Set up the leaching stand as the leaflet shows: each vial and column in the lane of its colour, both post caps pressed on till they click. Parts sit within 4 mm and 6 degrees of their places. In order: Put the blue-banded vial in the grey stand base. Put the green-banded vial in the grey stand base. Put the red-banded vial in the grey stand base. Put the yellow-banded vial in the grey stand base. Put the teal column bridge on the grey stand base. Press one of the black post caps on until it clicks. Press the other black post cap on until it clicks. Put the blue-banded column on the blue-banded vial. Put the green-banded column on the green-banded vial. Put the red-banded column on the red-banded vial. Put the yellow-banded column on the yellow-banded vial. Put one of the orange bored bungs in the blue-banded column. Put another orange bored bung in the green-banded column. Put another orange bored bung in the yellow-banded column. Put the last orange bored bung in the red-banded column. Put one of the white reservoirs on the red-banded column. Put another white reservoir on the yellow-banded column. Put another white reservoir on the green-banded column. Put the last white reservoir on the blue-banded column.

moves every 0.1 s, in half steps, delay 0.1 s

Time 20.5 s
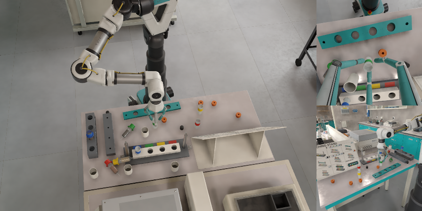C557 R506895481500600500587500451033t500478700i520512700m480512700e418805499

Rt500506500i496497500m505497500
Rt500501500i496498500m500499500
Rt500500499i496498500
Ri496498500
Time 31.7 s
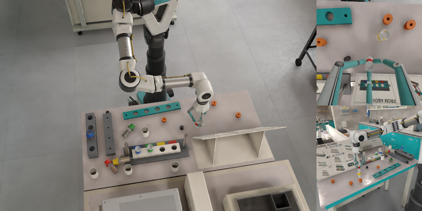C557 R565895479500600500594500466025t500482700i516510700m482511700e475811489

Rt500513496i491495496m514492495
Rt500510497i490493496
hold
Rm512491496
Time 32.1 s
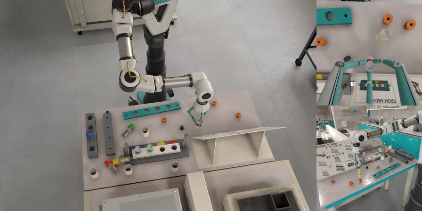C557 R565895479500600500594500466023t500485699i516510699m483511699e475811489

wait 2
R500476503
R500452503
R501418502
R497394500e493446482
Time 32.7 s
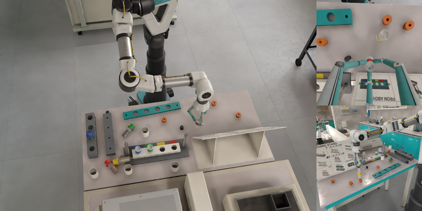C557 R565891479500600500594500466023t500485699i516510699m483511700e474808488

R489378491i489494496m511491496
R477374480
R460382463
R447392448500500500500
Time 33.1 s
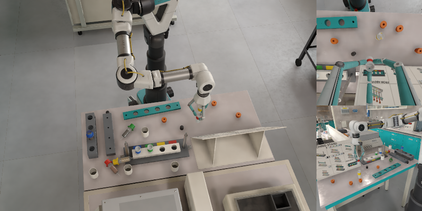C557 R563872477500600499594499466023t500485699i516510699m483510700e470798484

R435408434
R425422425
R420430419500500500500
R416436417e435460498
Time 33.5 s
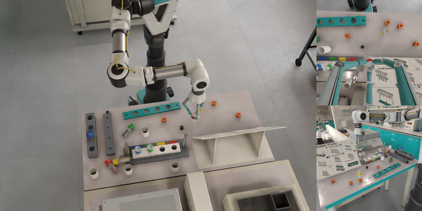C557 R552857465501600499594499466023t500485699i516510699m483510700e460791483

R414448416
R414464416
R422506422
R434548433497500500500
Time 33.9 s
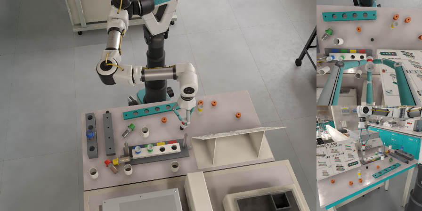C557 R538849451501600500594499467023t500485699i516510699m483510700e450787483

R455590457
R475614477
R491624492e494552511
R497626500e501550510
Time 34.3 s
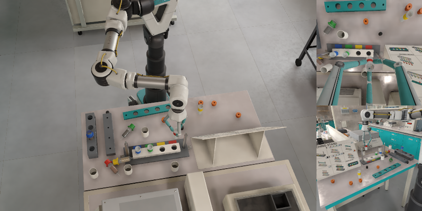C557 R530864443501600499594499466023t500485699i516510699m483510700e447794485

R500610503
R501592504
R501558504
R501530504
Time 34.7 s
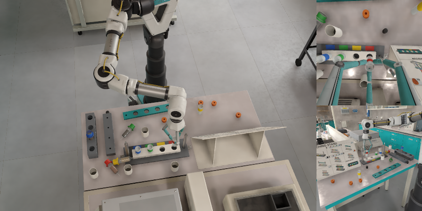C557 R530882443501600499594499467023t500485699i516510699m483510700e448801486

Ri490493496m513492496
hold
hold
hold
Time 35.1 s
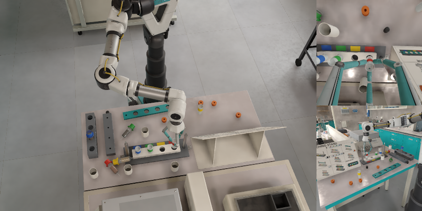C557 R530885443501600499594498467023t500485699i516510699m483511700e448802487

R501502502
R501506502
R503510503
R501512504
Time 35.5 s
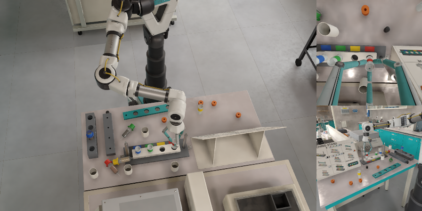C557 R530886443501600499594498467023t500485699i516510699m483511700e448802487

R501512504
R501512504
R503512503
R501512502
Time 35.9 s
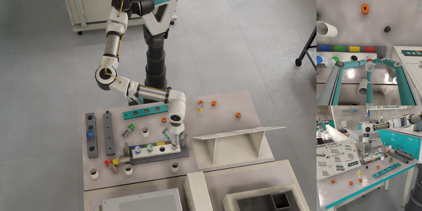C557 R530888443501600499594498467023t500485699i516510699m483511700e449803487

R501512502
R500510503
R501510504
R501510504
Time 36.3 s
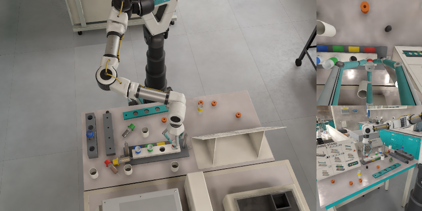C557 R530890443501600499594498467023t500485699i516510699m483511700e449804487

R500512503
R501510502
hold
hold
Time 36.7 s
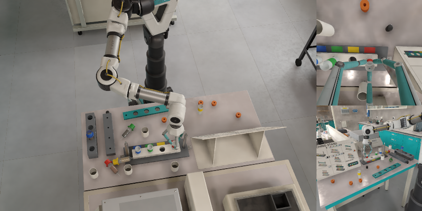C557 R530892443501600498594498466023t500485699i516510699m483511700e449805487

Ri487493495m513490495
Rt500511497i486492495m515489495
R500498503t500513496i484491494m517489494
Ri485491494
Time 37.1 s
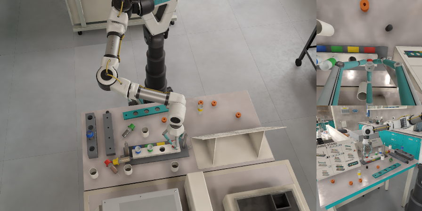C557 R530892443501600498594498467023t500485699i515510699m483510700e449805487

hold
R501498504
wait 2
Rt500508498i490494497m511493497
Rt500502499i498499499m503498499
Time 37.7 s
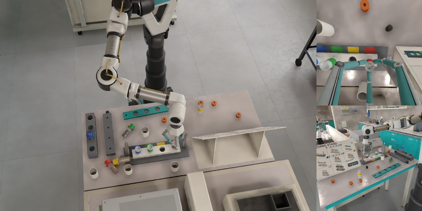C557 R530892443501600498594498467023t500485699i515510699m483510700e449805487

Rt500499500i501500500m499500500
Rt500498500i501501500m499501500
Rt500498500i501501500m499501500
Rt500498500i502501500m498501500
Rt500492500i506503500m495503500
Rt500491500i507503500m494503499
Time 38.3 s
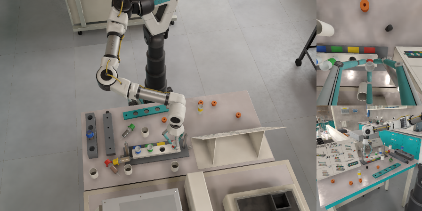C557 R530892443501600499594498467030t500481700i518512699m480512700e449805487

Ri504502501m497501500
Rm499500500
hold
Ri500499500
hold
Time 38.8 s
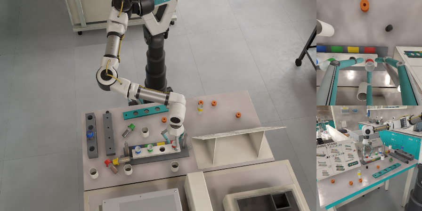C557 R530892443501600499594498467042t500473700i524514700m476514700e449805487

hold
R501474504
R501446504
R503408503
R503384503
R509370513
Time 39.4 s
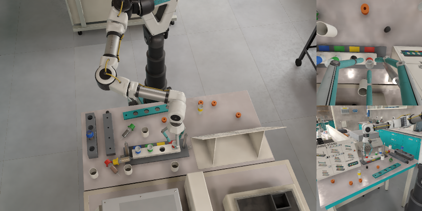C557 R531883443501600498594498467042t500473700i524513700m476514700e448801486

R519370528501500502500t500498500i501501500m499500500e502444487
R540392558
R557424585t500499500
R570468606
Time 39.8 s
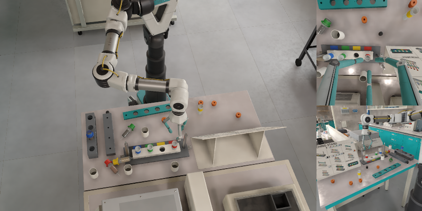C557 R534864449501600498594498467044t500471700i524514700m475514700e449793484

R575502612501500502500
R578526615
R578536615501500502500
R578540615501500502500e562528502
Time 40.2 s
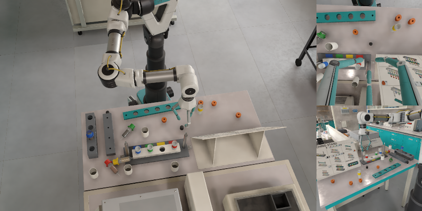C557 R547864466501600499594499467045t500471700i525514700m475514700e458797484

R578542618
R578542615
R578542615
R576542616503500500500
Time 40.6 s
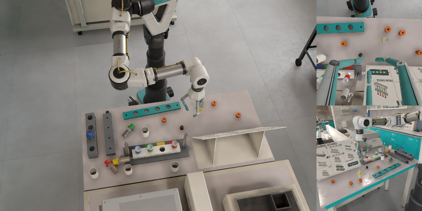C557 R559871485500600499594500467045t500471700i525514700m475514700e470802485

R573544609
R555554585
R536560554
R516546528
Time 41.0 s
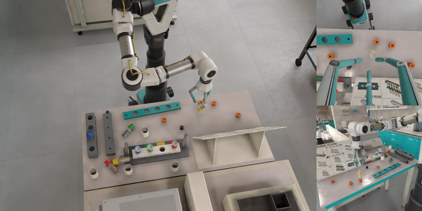C557 R570879501499600500594501466045t500471700i525514700m475514700e481809489

R506526513
R502508506
hold
hold
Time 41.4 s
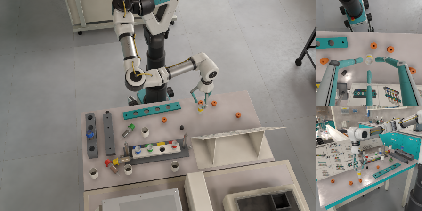C557 R572884503499600500594501466045t500471700i525514700m475514700e481811489

hold
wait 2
R500514503
R498530501
R498542501e497514505
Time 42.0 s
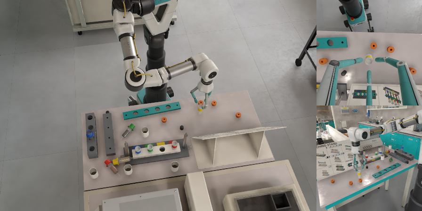C557 R572886503500600500594500466045t500471700i525514700m475514700e481812490

R500546500
R501542502
R501538502
R500526503
